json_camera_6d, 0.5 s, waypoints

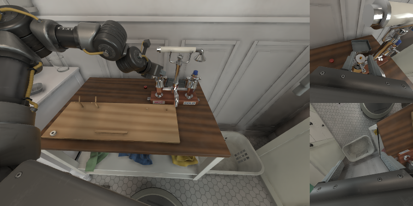R 462 -24 292, 0 71 70, -96 -19 19, 110. L 25 -159 549, 53 -6 85, 78 43 -45, 38. Base. Head 16 44. Camera 458, 0 -72 -70
{"right": {"position": [0.462, -0.024, 0.292], "rotation": [-0.275, 0.673, -0.687, -0.961, -0.194, 0.195], "gripper": 0.110}, "left": {"position": [0.025, -0.159, 0.549], "rotation": [0.339, -0.900, -0.275, 0.780, 0.432, -0.453], "gripper": 0.038}, "base": [0.000, 0.000, 0.000], "head": [0.279, 0.771]}

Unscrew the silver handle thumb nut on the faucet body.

{"right": {"position": [0.463, -0.023, 0.292], "rotation": [-0.275, 0.672, -0.687, -0.961, -0.194, 0.195], "gripper": 0.110}, "left": {"position": [0.024, -0.161, 0.551], "rotation": [0.532, -0.572, -0.624, -0.102, 0.688, -0.718], "gripper": 0.038}, "base": [0.000, 0.000, 0.000], "head": [0.278, 0.771]}
